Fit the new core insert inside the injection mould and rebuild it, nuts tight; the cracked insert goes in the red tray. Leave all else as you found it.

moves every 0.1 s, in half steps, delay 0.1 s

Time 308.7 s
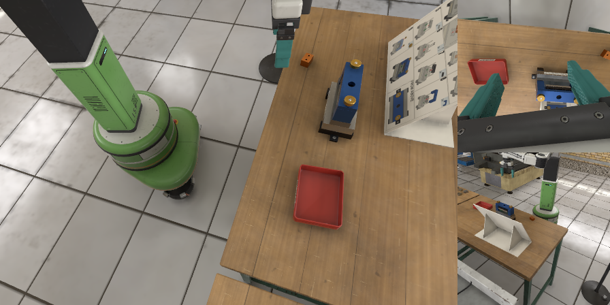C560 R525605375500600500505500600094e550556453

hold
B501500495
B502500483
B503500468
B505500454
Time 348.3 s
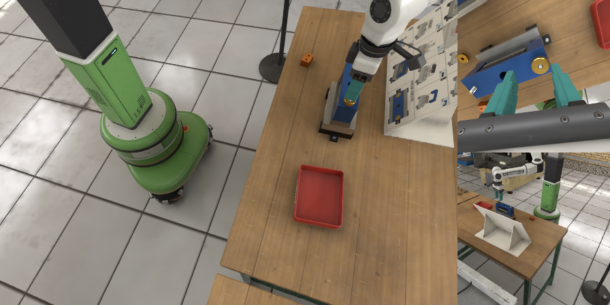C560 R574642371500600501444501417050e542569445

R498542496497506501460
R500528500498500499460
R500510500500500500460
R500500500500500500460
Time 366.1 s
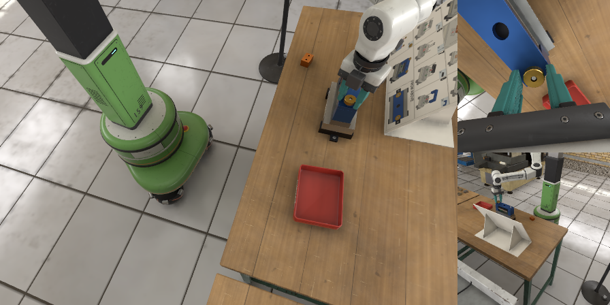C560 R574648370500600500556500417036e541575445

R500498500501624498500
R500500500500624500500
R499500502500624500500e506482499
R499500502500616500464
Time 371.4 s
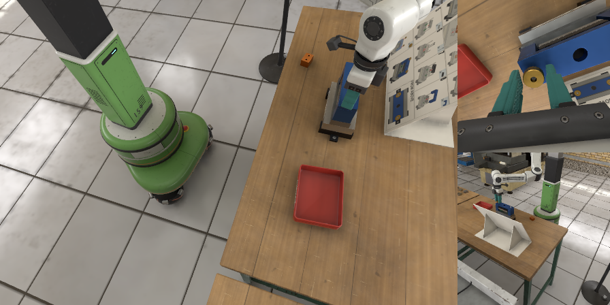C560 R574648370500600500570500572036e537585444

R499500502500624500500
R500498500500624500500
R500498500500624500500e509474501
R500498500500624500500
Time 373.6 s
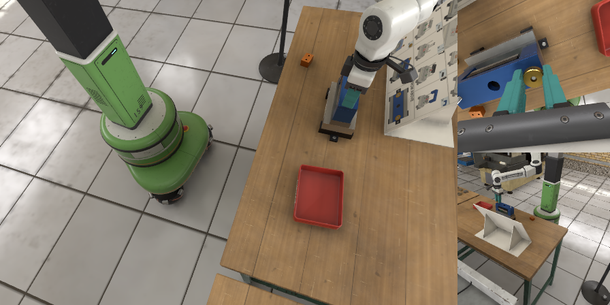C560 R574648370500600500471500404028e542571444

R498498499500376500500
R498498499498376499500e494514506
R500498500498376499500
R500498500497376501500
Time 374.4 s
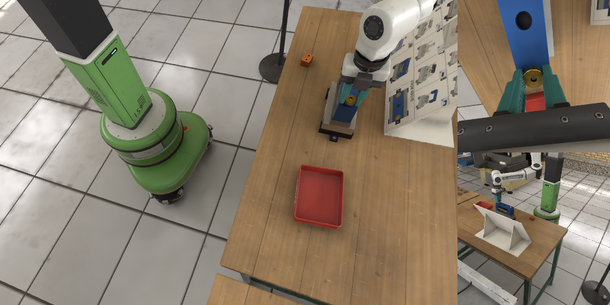C560 R574648370500600500600500491028e539579445

R498498499498376499500
R500498500500376500500
R500498500500376500500e489524498
R498498499500376500500
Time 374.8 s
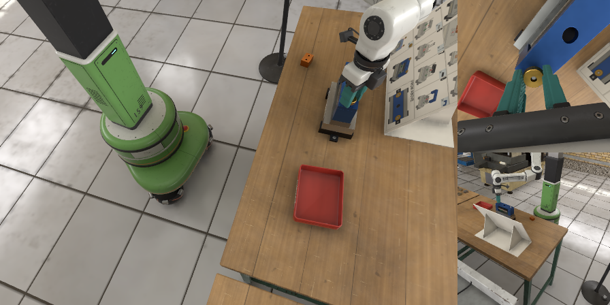C560 R574647370500600500570500572028e537584444

R498498499500376500500e489524498
R498498499498376499500
R500498500498376499500
R498498499498376499500e487528494
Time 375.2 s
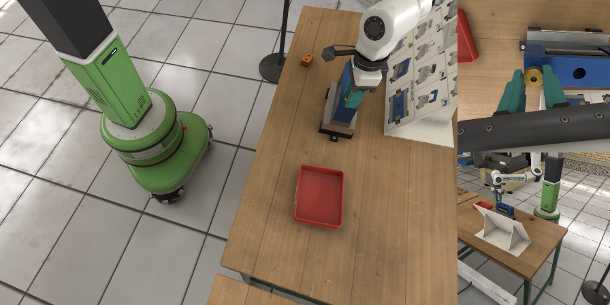C560 R574647370500600500488500599028e535590443

R498498499500376500500
R500498500500376500500
R499500502500376500500e485532490
R499500502498376499500
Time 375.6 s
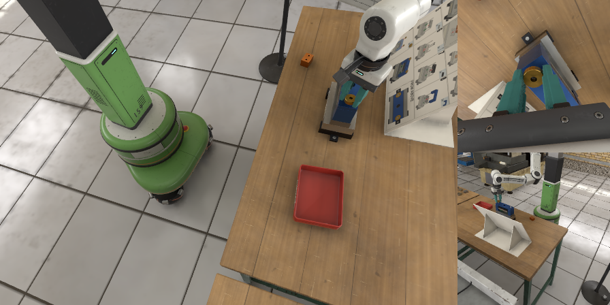C560 R574647370500600500415500553028e532596441

R500498500498384499500e486528489
R500494500500424500500
R500490500500470500500
hold
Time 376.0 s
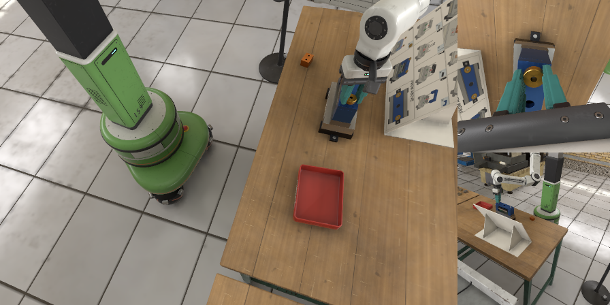C560 R574646370500600500400500500028e530600440

hold
hold
R500488500
R498476499500506500500
R501468491500538500500
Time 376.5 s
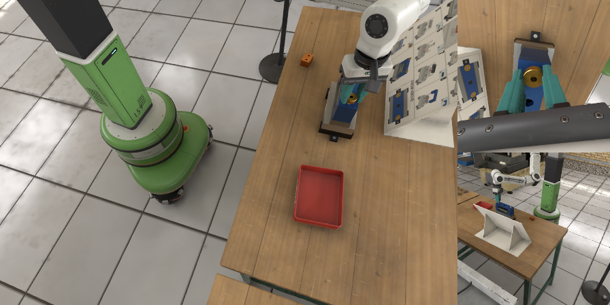C560 R574645370500600500400500500028e531599440

R506470483500574500500e525460494
R508480477502600501500e528456489
R509492475502612501500e525460487
R507502474500618500500e522468483
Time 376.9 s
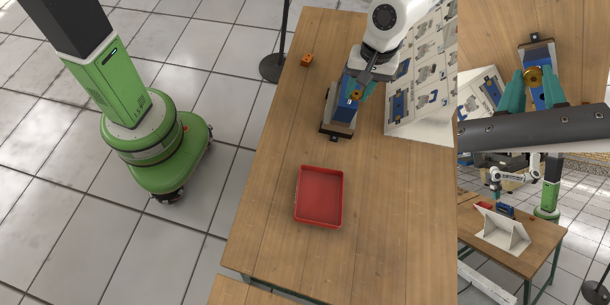C560 R575640367500600500415500553028e536591438

R508504472500618500500e520468484
R510508473500618500500e518470483
R510510473500620500500e516474479
R507512474500620500500e514478478
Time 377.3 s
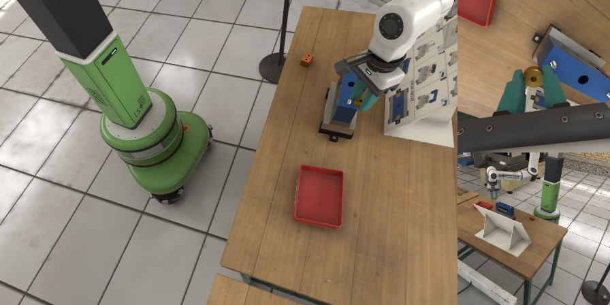C560 R577641361500600500484500599028e540585434

R507516474500620500500e512480477
R510530473500618500500e508488472
R510548473500618500500e504500467
R508570472501620498500e500510462
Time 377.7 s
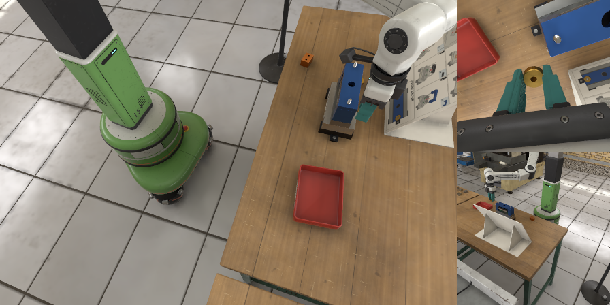C560 R579647355500600500564500577028e542583428

R507586474501620498500e496520457
R509592475500616500500e493524451
R509596475500610500500e489528446
R506600480500586500500e484532447
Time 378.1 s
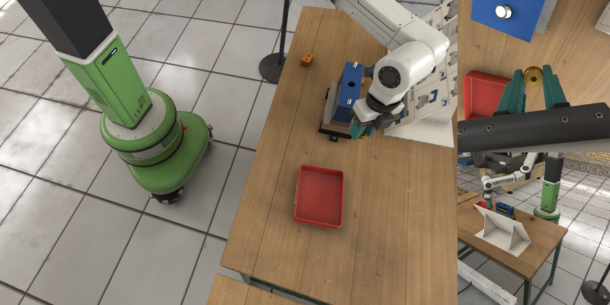C560 R581665350500600501600500504028e540587417

R503598488501558498500
R502578497499528497500
R501552498498510499522
R500524500
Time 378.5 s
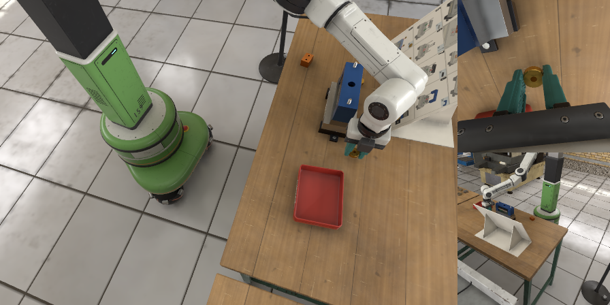C560 R582683348500600501595500468028e536593409

hold
hold
hold
hold
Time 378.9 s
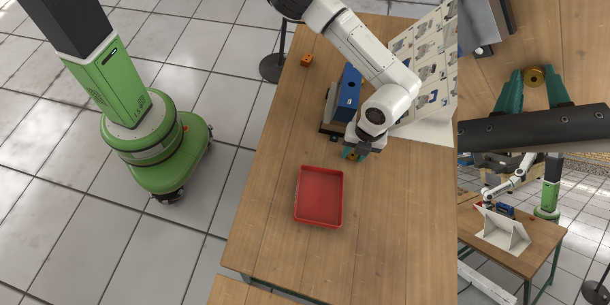C560 R581685348500600500595500468043e536594409

hold
hold
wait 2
R500460504
R499418509
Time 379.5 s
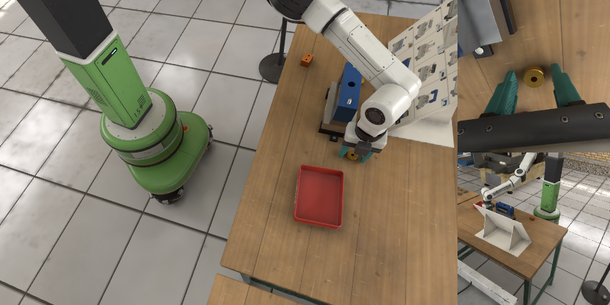C560 R581684348500600501595500468050e537593411

R500386522e529450563
R498378532500500500522e527444569
R499374539e523442569
R496378540e515446562
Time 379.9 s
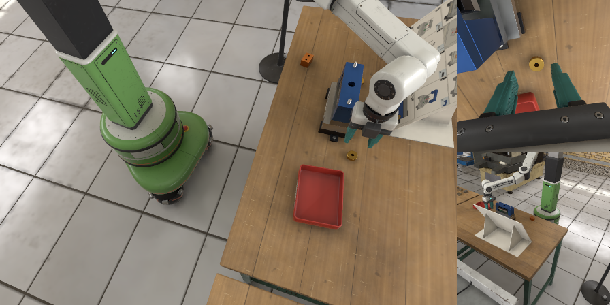C560 R581661353501600500595499468050e542582425

R497402543e510456556
R497430546
R496460552
R496480562
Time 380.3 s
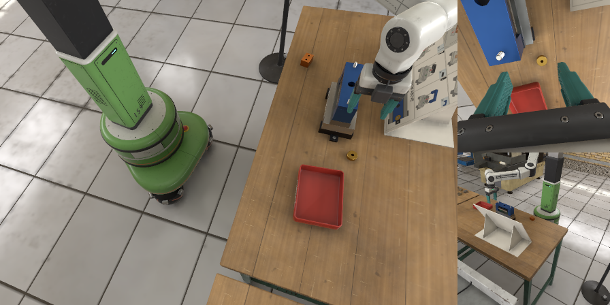C560 R581643361501600500595499468072e543576436

R496492581
R496496592
R495500587e476496572
R495508568
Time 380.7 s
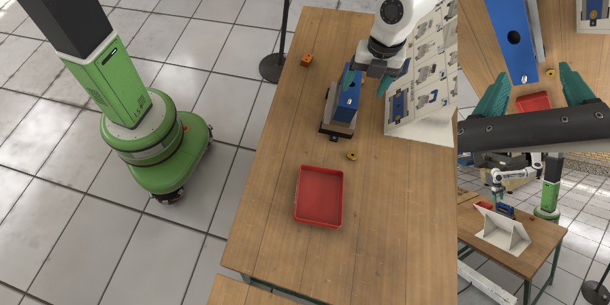C560 R580641378501600500595499468072e538576451

R498530544
R498552525
R500556512
R498548503500500500460
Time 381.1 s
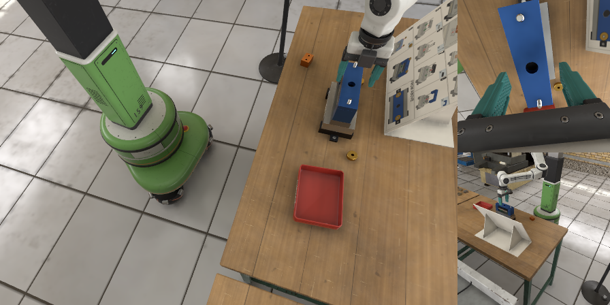C560 R580649387500600500595500468072e535580455

R500528500500500500460
R500510500500500500460
hold
hold
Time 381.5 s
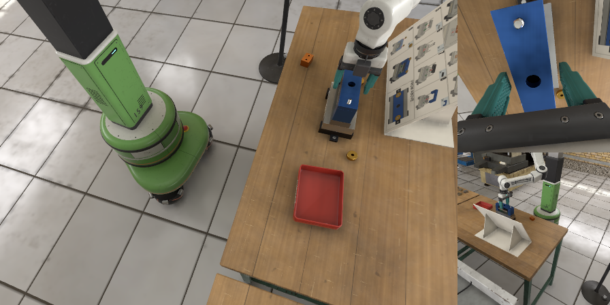C560 R580654387500600500595500468070e534582455

R498498499500500500460
R498498499500500500460
R501498498500500500460
R500498500500500500490
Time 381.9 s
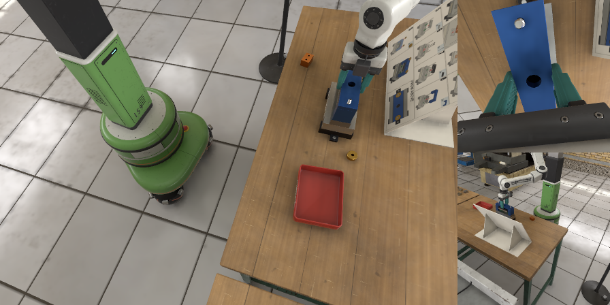C560 R580654387500600500595500468050e534582455

R500498500500500500490
R500498500500500500490
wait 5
R501476498
R501452498
R500428500e510460511
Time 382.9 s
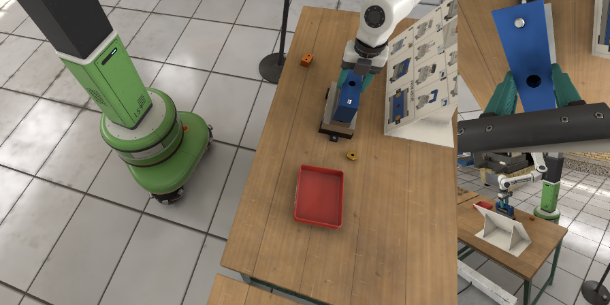C560 R580650387500600500595500468050e535580455

R500420500e511452512
R500412500
R499416502500494500500
R503432518500470500500
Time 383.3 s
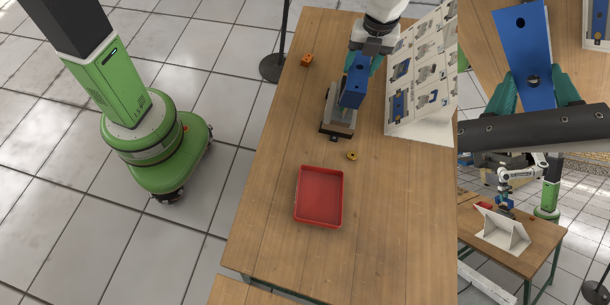C560 R580634387500600500595500469050e537571457

R506452539498438499500
R509474558498412499500e480498539
R510490563500400500500e475508539
R510500566500394500500e476512534
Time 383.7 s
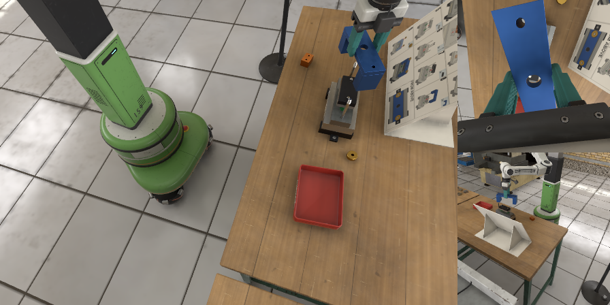C560 R581628397501600500597499525050e533571464

R509502567500394500500e472514537
R511504569500394500500e471518534
R511508569500394500500e471520531
R509522567499394502500e468528527
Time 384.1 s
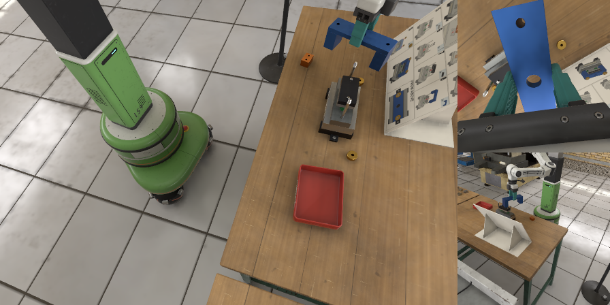C560 R584630411500600500551500586050e527575471

R509538567500394500500e466534524
R510556566500394500500e465544518
R512566567500394500500e465546514
R511570569500392500500e466548509
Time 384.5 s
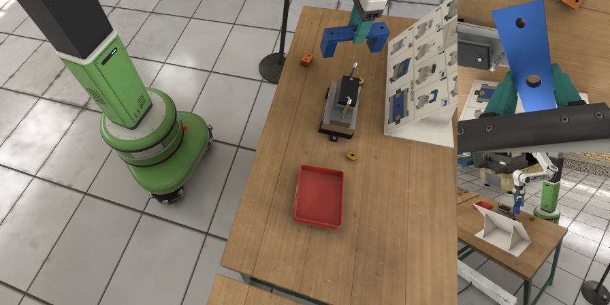C560 R586641425500600500476500597050e520584475

R511570569500392500500e466548505
R509574567500394500500e468548498
R510578563500400500500e473544495
R508580548501424498500e480538490
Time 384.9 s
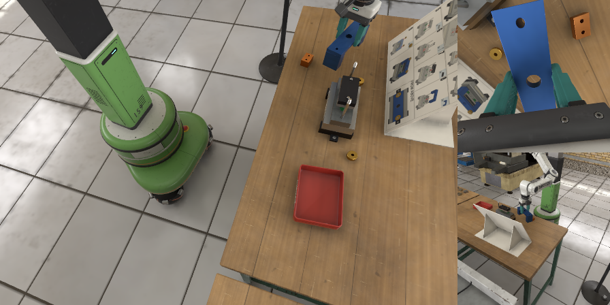C560 R589658439499600500415500553050e514594475

R505576529501452498500e486534484
R501546513500478500500e493520489
Re498506496
hold
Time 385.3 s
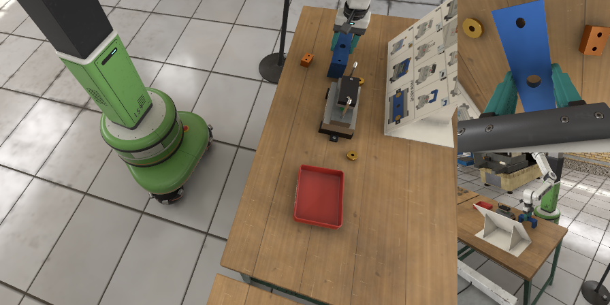C560 R589669443500600500406500533050e512599472

hold
R500496500500500500500
R500504500
R499520497498498499500
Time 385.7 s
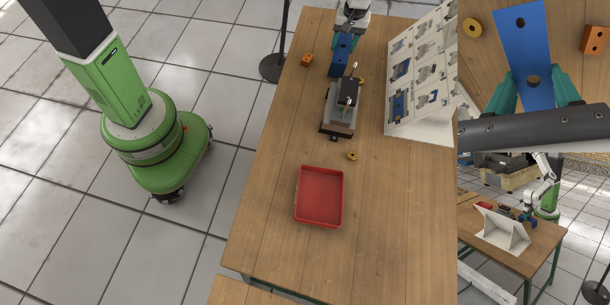C560 R589670443500600500406500533050e512599472

R499526497500498500522
R498516499
R500500500501500498500
hold
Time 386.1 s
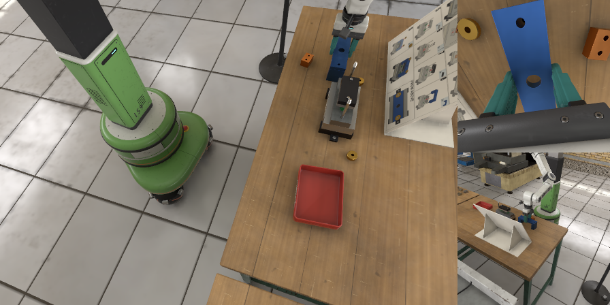C560 R589673443500600500405500532050e512601471

hold
hold
R499500502
hold
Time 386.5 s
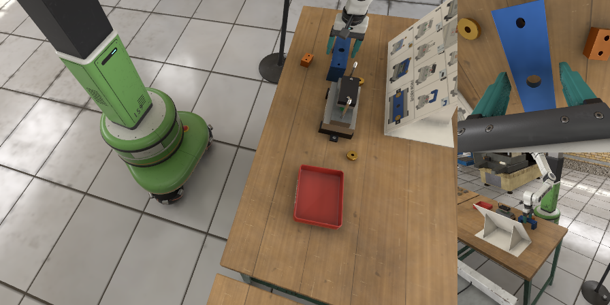C560 R589673443500600500405500532072e512601471

hold
hold
R499462494500508500500e504480512
R498424485500522500500e508466521
R495408466500556500500e515458521
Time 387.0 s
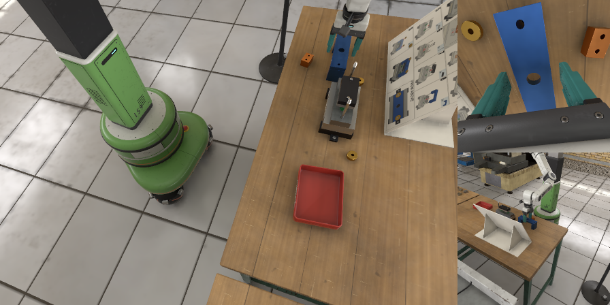C560 R589666442501600500408500538072e513597473

R489418443499590502506e520460513
R489424431500608500500e527456505
R488432429500612500500e532456499
R488442429502612501500e533458493
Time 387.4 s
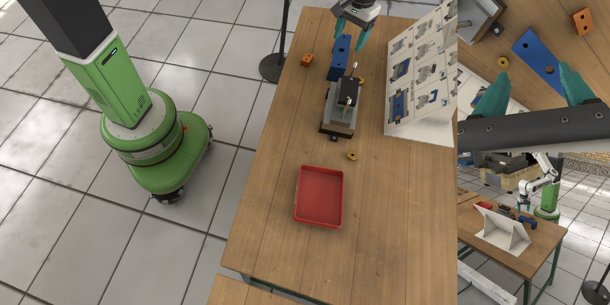C560 R587650429501600500455500589078e517589475

R488450429502612501500e535462486
R487464430499612502500e532468483
R487478430499612502500e533472478
R487492430500612500500e532478473
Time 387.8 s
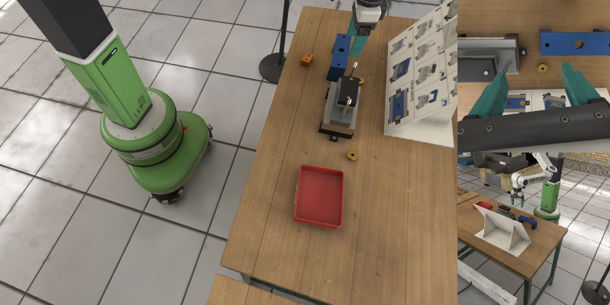C560 R584642415500600500534500594078e524581472

R488498429500612500500e531480470
R490500430500612500500
R489502431500610500500
R487506430500610500500
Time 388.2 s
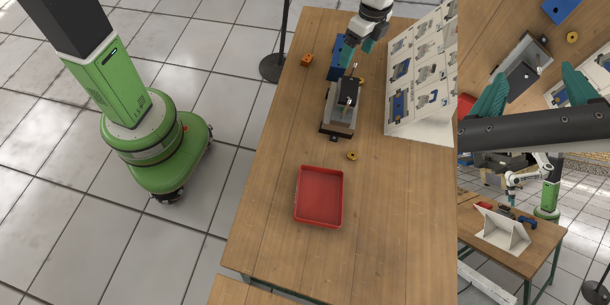C560 R582642400500600500591500541078e531578465

R489510431500608500500e528486459
R492522442500594500500e524490463
R493536455500574500500
R494558475500542500500
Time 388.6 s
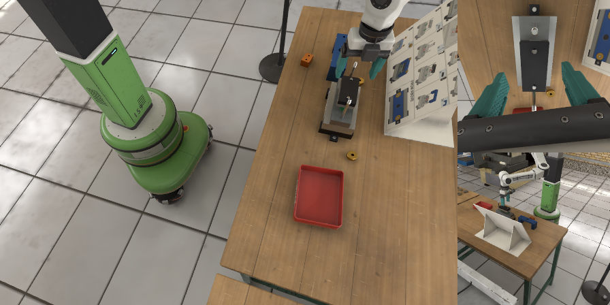C560 R580647388500600500597500475078e535577457

R498574489
R498584499498502499500
R500580500
R502568501
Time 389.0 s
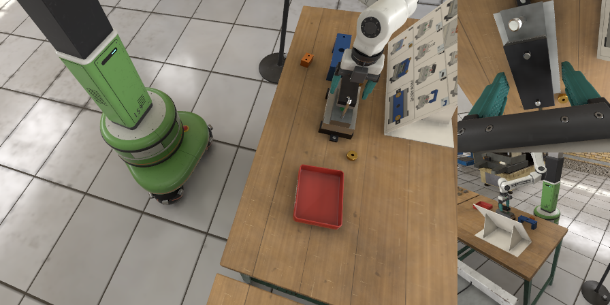C560 R580663387500600500595500468078e533586453

R500550500501500498460e496518488
R499526502501500498460
R500508500500500500460
hold
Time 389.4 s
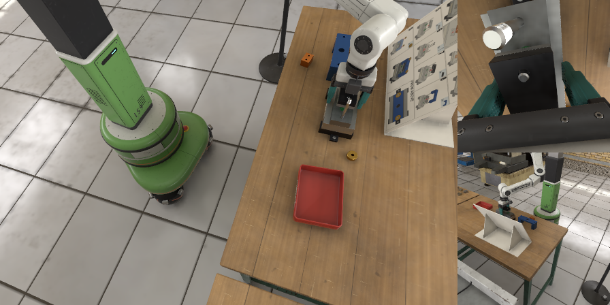C560 R580670387500600500595500468078e533588451

hold
R500498500500500500460
R500498500500500500460
R500498500500500500460
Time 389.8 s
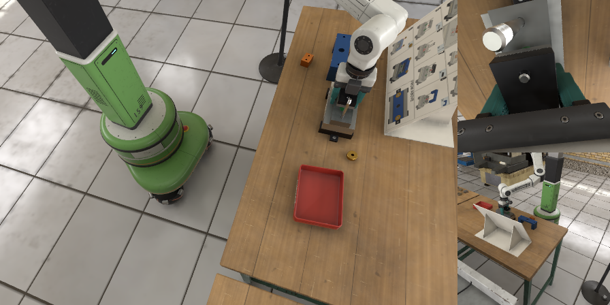C560 R580670387500600500595500468056e533589451

R500498500500500500490
R500498500500500500490
R500498500500500500490
hold
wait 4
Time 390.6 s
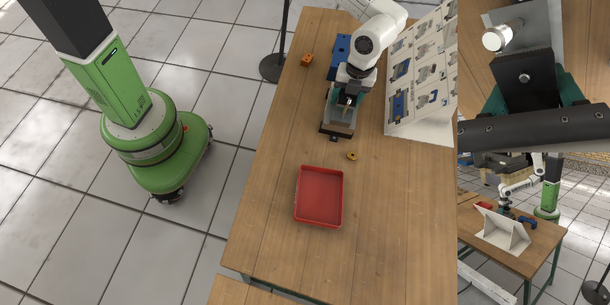C560 R580670387499600500595501468056e533589451

hold
hold
R500476500
R500452500
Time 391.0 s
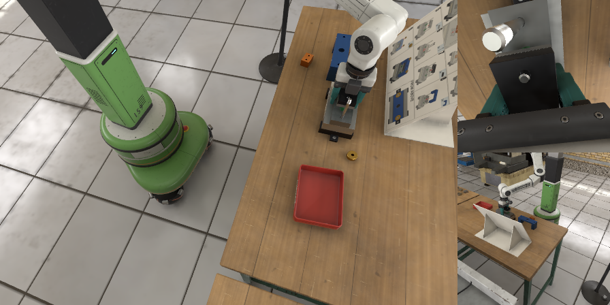C560 R579670387499600500595501468056e533589451

R503424499
R503406499
R501390498e510452521
R500394500e512450519
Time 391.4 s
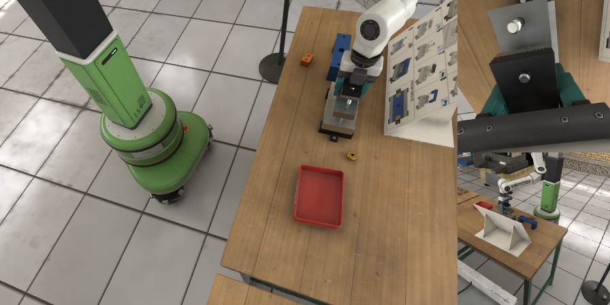C560 R579656387499600500595501468056e534582454

R501400498e512452515
R497416501e509460513
R483430504e500468522
R464454512e492482528
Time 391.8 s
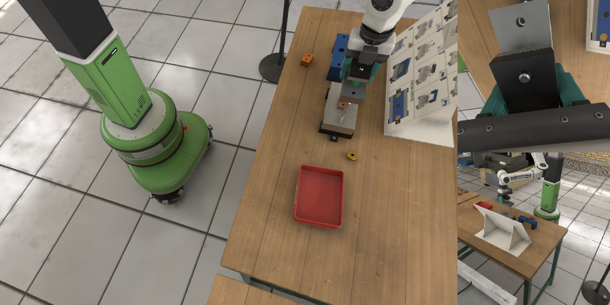C560 R578641387500600500595500468056e536575457

R444488517e480498539
R435514520e473514539
R432540521500500500500e469528535
R439552518e467534529
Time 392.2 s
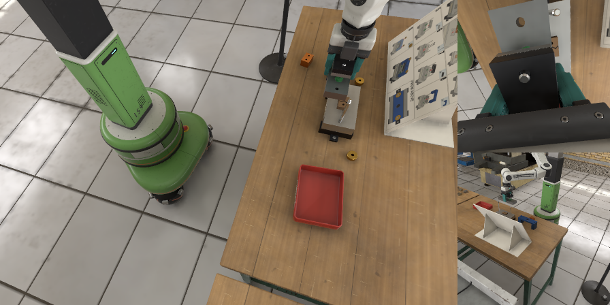C560 R566645391500600500595500468056e530578465

R443562516e469536523
R446562518e468536520
R446564518e468536517
R450564516e470534514
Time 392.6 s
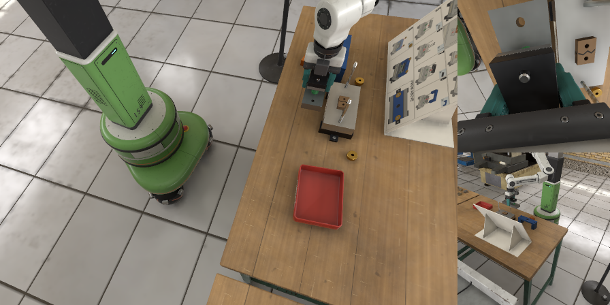C560 R555662395500600500595500468056e523588469

R463566510e476534504
R479560508e483530496
R491532504e492516495
Re498502499
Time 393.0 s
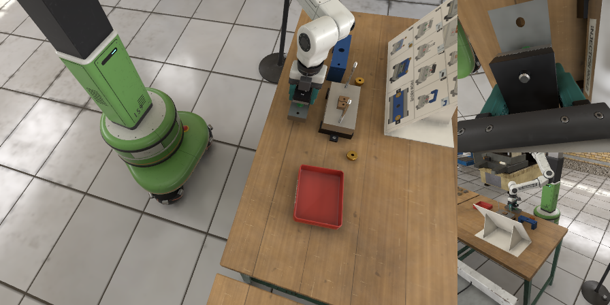C560 R549677396500600500595500468056e518595469

hold
hold
hold
R499496502
R499506502e500504496
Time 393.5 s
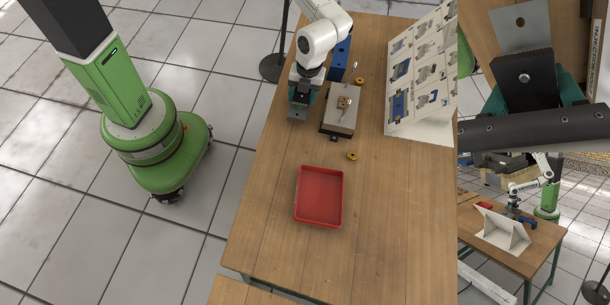C560 R550677396500600500595500468056e518595469

R497512501e499506494
R498508499e499506494
R497508501e499506494
R499524502500500500522e500506496
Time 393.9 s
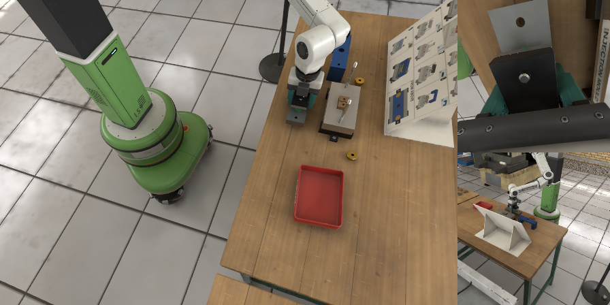C560 R549682396500600500595500468056e517597468

R499518502
hold
hold
hold
